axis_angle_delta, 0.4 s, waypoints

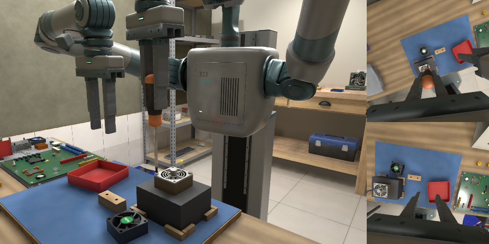R 529 -110 184, 0 0 -100, -10 -99 0, 50. L 544 69 261, 0 0 -100, -30 -95 0, 29. Base. Camera 941 401 340, -81 -54 -23, -56 83 0

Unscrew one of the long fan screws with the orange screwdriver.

right position: 0.1 0.0 0.0
left position: 0.1 -0.1 -0.4; rotation: 0.00 0.00 1.00 61.6; gripper: 0.0
